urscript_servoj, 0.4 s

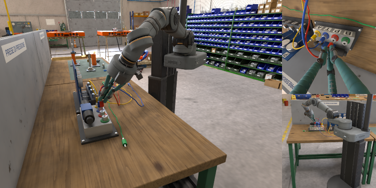R joints 73 9 62 54 -61 77 -12, 5 -684 144, -56 -15 -81, 78 22 -58, 10. Torso joints 753. Base. Camera 553 -1135 432, -57 74 -36, 80 61 -1
servoj([1.2805, 0.1548, 1.0796, 0.9454, -1.0680, 1.3449, -0.2119])
rq_move(234)
set_torso([0.753])
set_base([0.000, 0.000, 0.0000])

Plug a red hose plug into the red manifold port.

servoj([1.2734, 0.1692, 1.0783, 0.9866, -1.0582, 1.2892, -0.1643])
rq_move(255)
set_base([0.000, 0.000, 0.0001])
